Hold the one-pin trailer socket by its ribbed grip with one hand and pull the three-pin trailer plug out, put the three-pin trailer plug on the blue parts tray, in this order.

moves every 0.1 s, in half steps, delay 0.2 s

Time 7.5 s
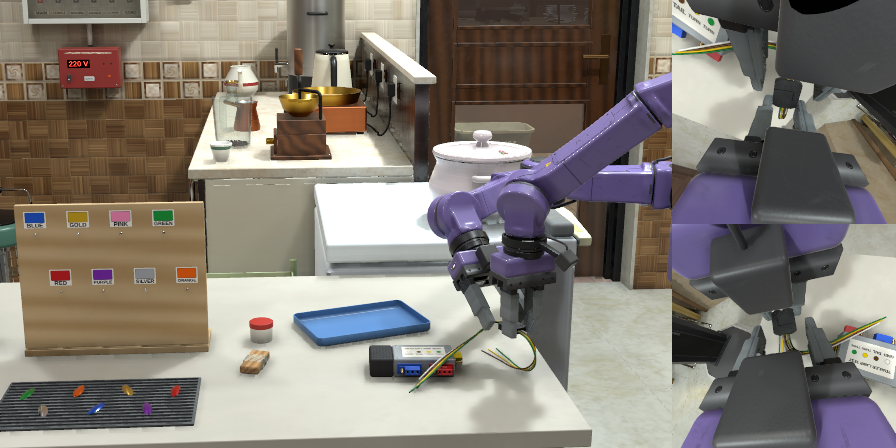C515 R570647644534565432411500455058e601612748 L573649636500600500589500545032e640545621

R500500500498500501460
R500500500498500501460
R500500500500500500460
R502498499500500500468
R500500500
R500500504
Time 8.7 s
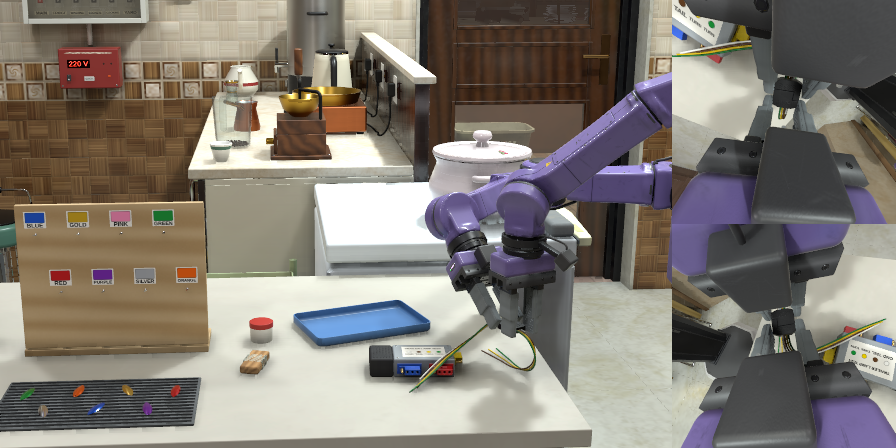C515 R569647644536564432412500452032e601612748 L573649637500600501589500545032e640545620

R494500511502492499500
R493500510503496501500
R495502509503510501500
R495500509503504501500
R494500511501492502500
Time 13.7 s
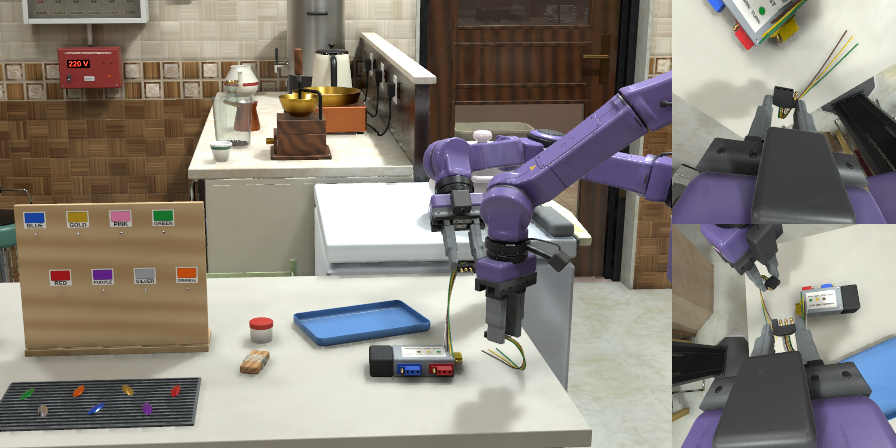C515 R554628668505569428400502495032e607600770 L566650631501600500568500573032e635548624

R426486617510558498500 L472516482498430501500e474518536
R419516612511558500500 L475520483500430500500e474520534
R414544596509554500500 L476522485501430502500
R416574567507542501500 L478526486501432502500
R422596536504528500500 L482526489500438500500
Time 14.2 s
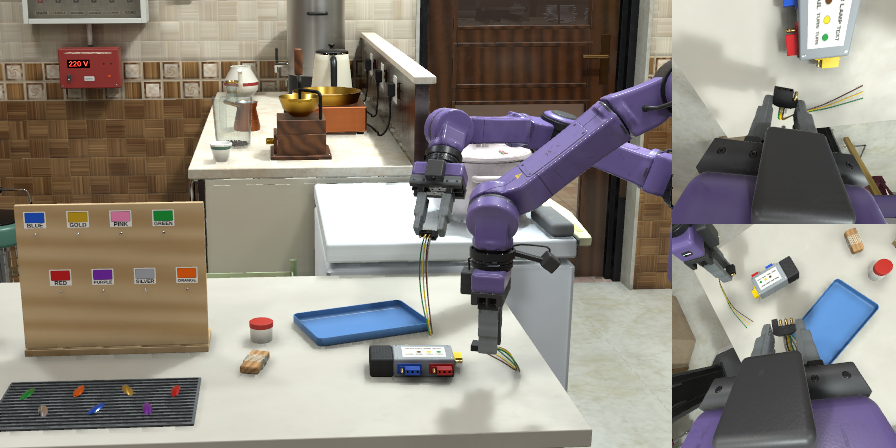C515 R539622692477573436407502536032e614594781 L560652627500600500522500597032e629551630

R432606505504516500500 L484528490500444500500
R442602483 L488532492500452500500
R454590471501502502500 L490538493500462500500
R463576466 L490542493501472502500
R473560469 L493542494500482500500
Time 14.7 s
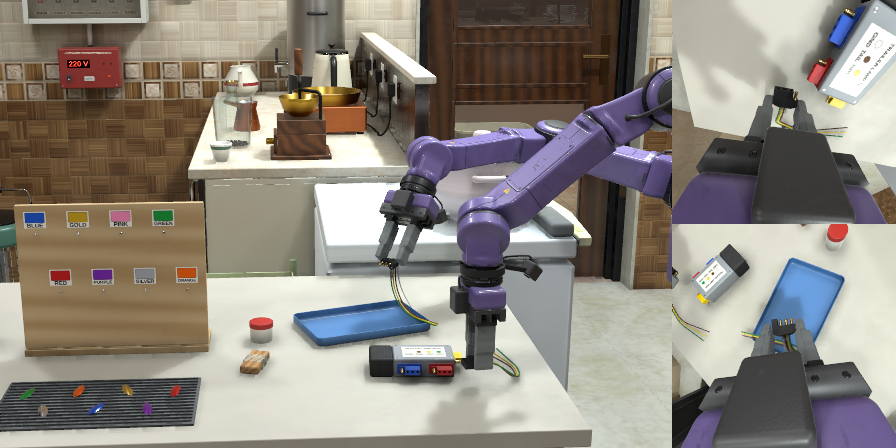C515 R523640700465576445416501555032e611599778 L556658625500600500478500598032e624556635

R481546473 L497538497
R490528483 L500524500
hold
hold
hold
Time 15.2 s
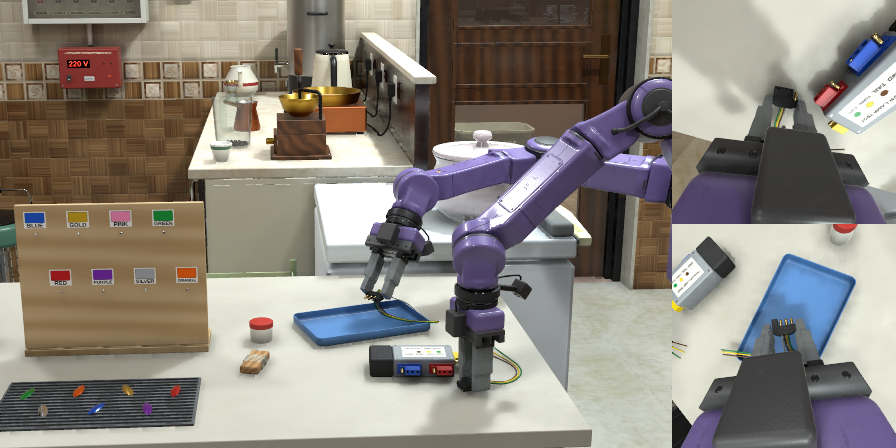C515 R517653694464576445416500555032e606606771 L554666624501600500465500594032e619560636

L500500500
hold
R498504495 L500500500500500500514
R492512486
R486524480 L500492500
R484534474 L500476500
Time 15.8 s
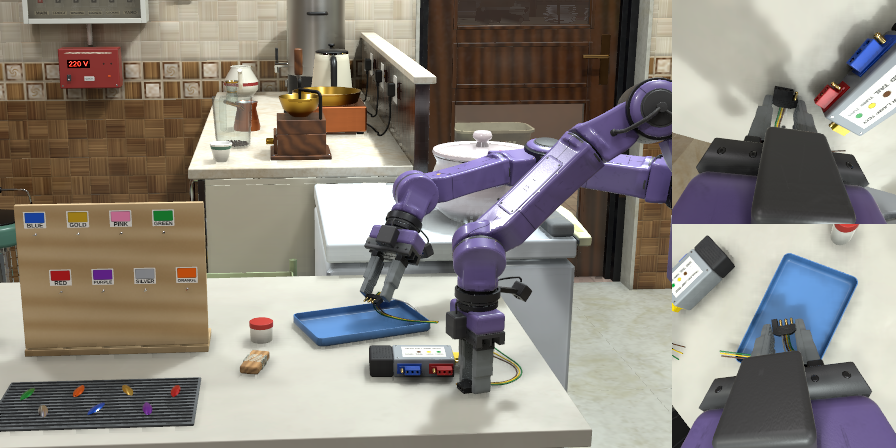C515 R517653694464575445416500555032e606606770 L554667624500600500465500594043e619560636

R486538478 L499454498
R489536481 L500432500
R493530490 L502412499
R497524493 L502394499
R499516498 L500394500e543472503
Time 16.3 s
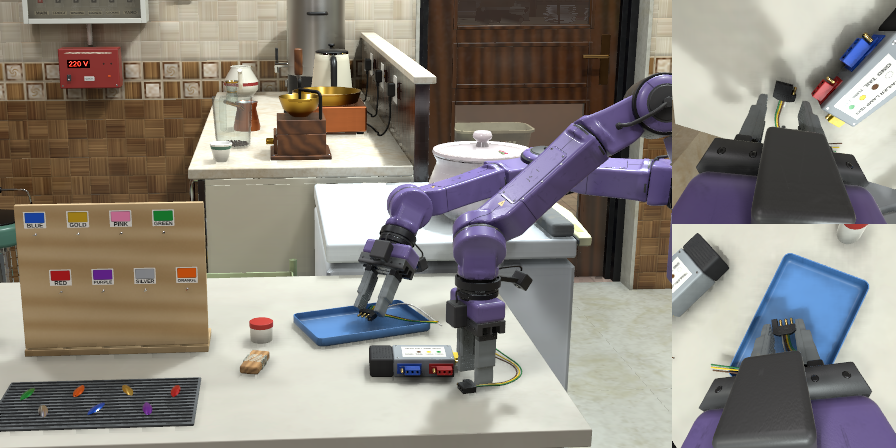C515 R514660689464576445416500555032e604610764 L554661624500600500465500594046e622557635

L500408500
R500504500 L500436500
L500466500
hold
hold
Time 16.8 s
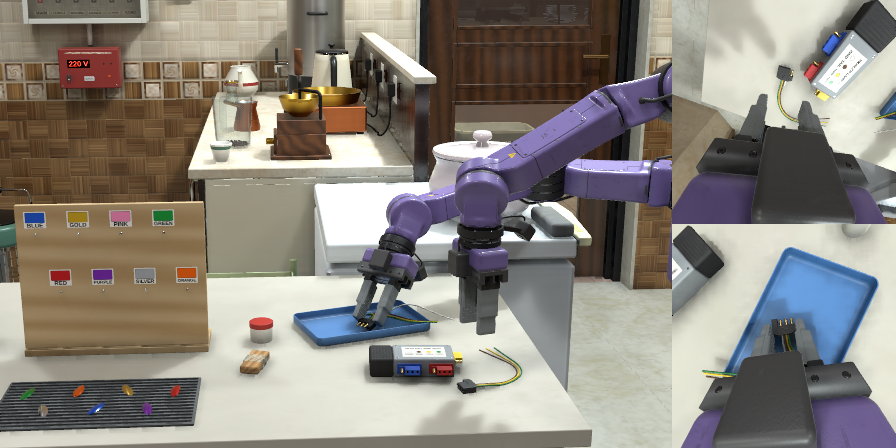C515 R513663688464575445416500555032e603612763 L554641624500600500465500594046e630552636

hold
R500498500500500500524
hold
hold
R500500500
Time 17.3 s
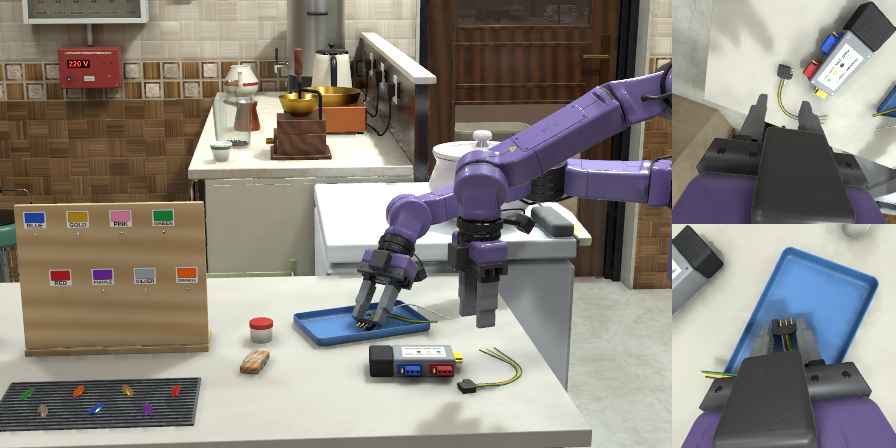C515 R513663688464575445416500555050e603612763 L554639624500600500465500594046e631551635

R500498500
R501486502
R503468503
R504444505
R506426508
R508408514
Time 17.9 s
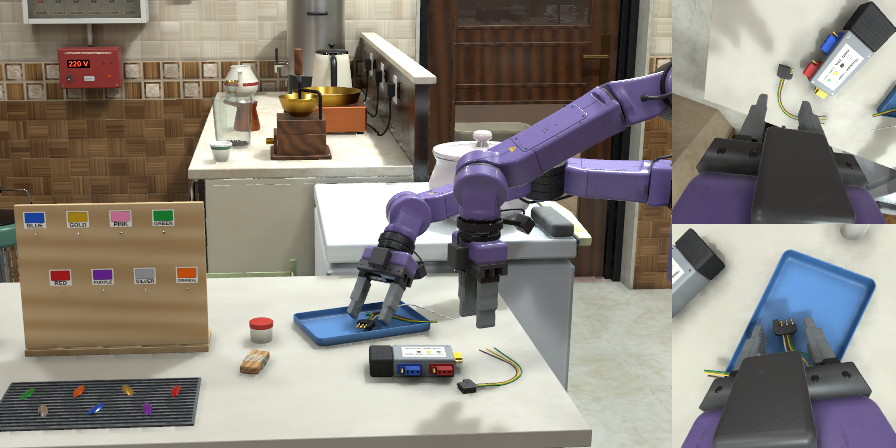C515 R513661688464575445416500555056e604611763 L554639624500600500465500594046e631551635

R511400519
R513408518
R511426515
R509456509
R503478503
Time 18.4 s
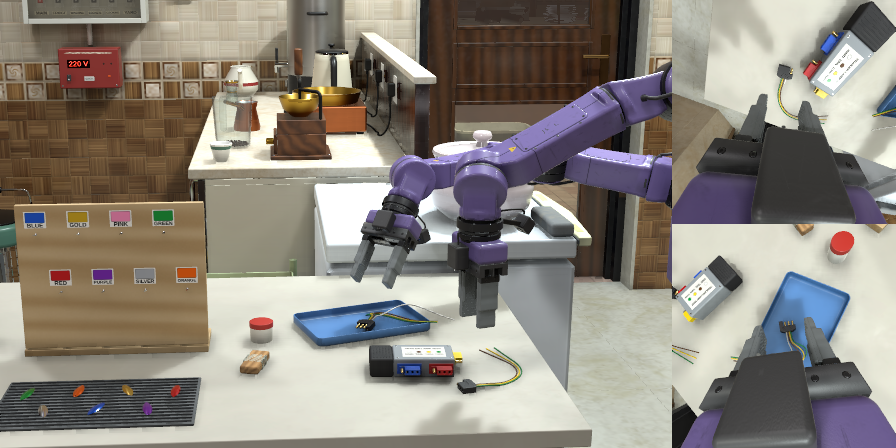C515 R515643691464575445416500555056e605602767 L554639624500600500465500594046e631551635

hold
hold
hold
hold
hold
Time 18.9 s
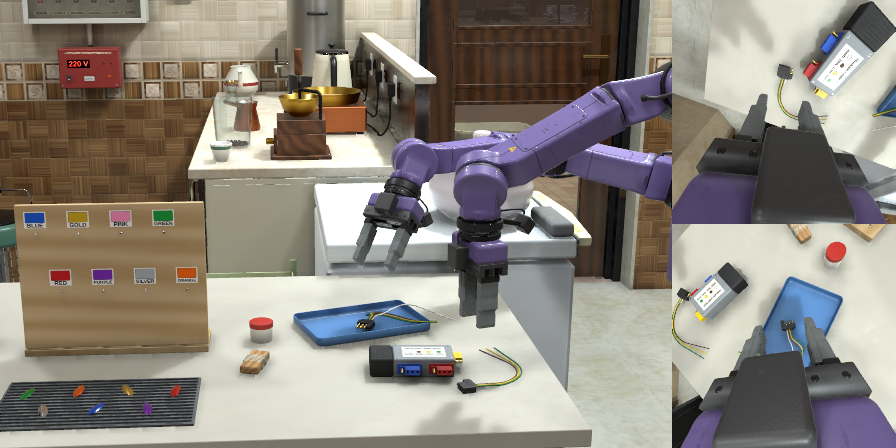C515 R516638692464576445416500555056e606599768 L554639624500600500465500594046e631551635

hold
hold
hold
hold
hold
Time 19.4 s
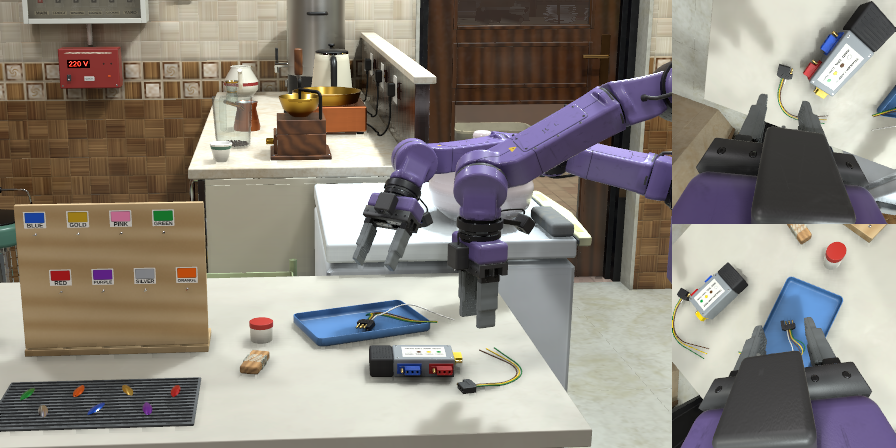C515 R516638692464575445416500555056e606599768 L554639624500600500465500594046e631551635

hold
hold
hold
hold
hold
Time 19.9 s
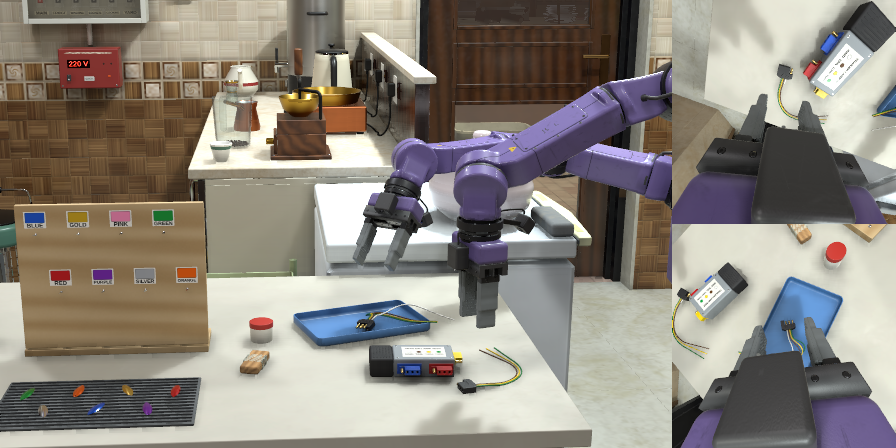C515 R516638692464575445416500555056e606599768 L554639624500600500465500594046e631551635

done
